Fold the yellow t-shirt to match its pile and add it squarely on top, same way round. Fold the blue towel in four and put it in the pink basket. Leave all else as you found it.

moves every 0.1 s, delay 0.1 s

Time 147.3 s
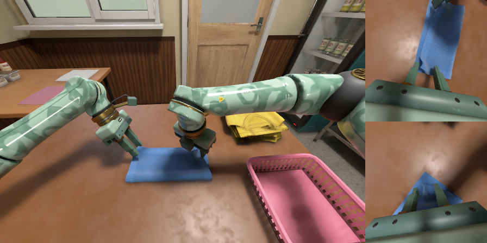C540 R512592322517597520577500437039e574530304 L463591321548586483503479402036e393562275 E494540

R501490501 L491488506
R500487500 L490485505500500500504
R499484499 L488482504
R499482499 L486480503
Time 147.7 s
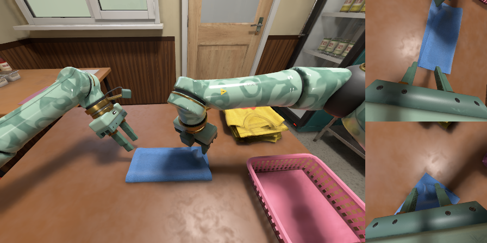C540 R512586322517597520577500437044e574527303 L458585324548586483503479402044e392558275 E494540

R497481498 L483479500
R496482497 L483481498
R497489498 L489488498
L496496499
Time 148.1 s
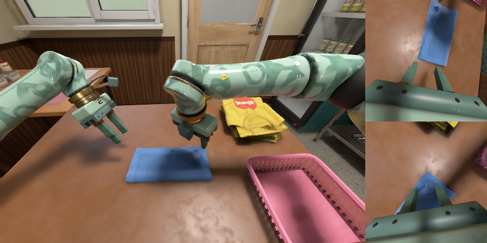C540 R510580322517597520578500437044e573523303 L452577324548586484503480402044e389553274 E494540

hold
hold
R500499499499497500500 L497496497500498502503
R500500499498493501497 L493494496500496503506
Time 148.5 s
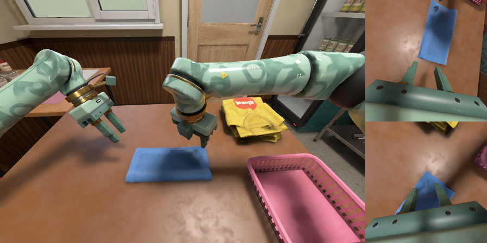C540 R510580322516597520579499438044e573523302 L451577323547587484504479402046e389552274 E494540

R499500498498490501500 L490492495499495504500
R499501498497489501500 L489491494499495505504
R499502498496488501500 L488490492500494506500
R499503498496486502500e506507500 L487490491500493506505
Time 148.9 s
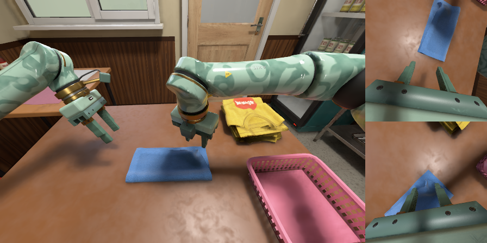C540 R510580321512598517588498452044e575523302 L446573321542590487514480403054e385548271 E494540

R500503498496485502500 L486490490499493506500
R500504498496485501494 L486490489499493506505
R499505497496485501500 L486491488500492507500
R499505498496484502500 L486491487500492507505
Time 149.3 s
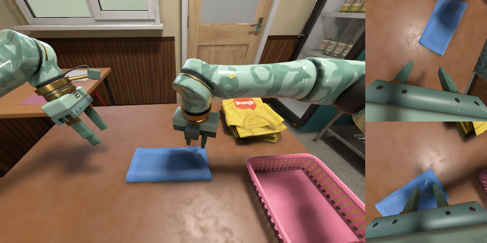C540 R510583321506599513596498473035e578526302 L440570317534594491527481406064e380543266 E494540

R500505498495484502500 L486491486499492507500
R499506498495484501495 L486493485499491507505
R499507497496484501500 L487494484500491507500
R499506498496484502500 L487494484500491506504
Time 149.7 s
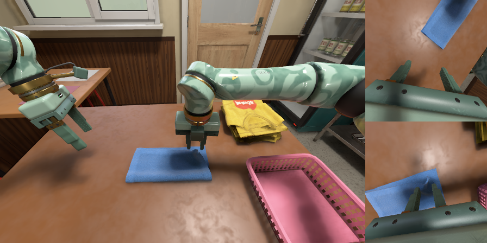C540 R509586320502600507600499498030e580528302 L434566311525597495541485410074e376538261 E494540

R500506498496487501500 L488493483500491506500
R500507499497490500500 L488494482500491506504
R500508498498492500500 L489495482500492505500
R500509499499494500500 L490496483500492505504
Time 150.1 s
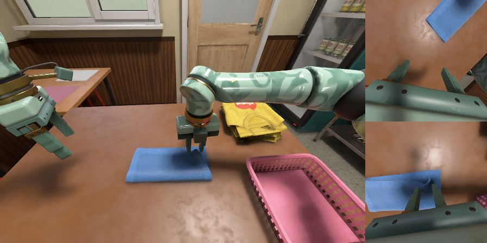C540 R509589320500600502599500515030e580530302 L429564304517599498554489417082e372534254 E494540

R500509499499495500500 L492497484500492505500
R500508499499496500500 L493498484500493504500
R501507499499496500500 L493498486500494504500
R501506499499496500500 L494498488500495503500
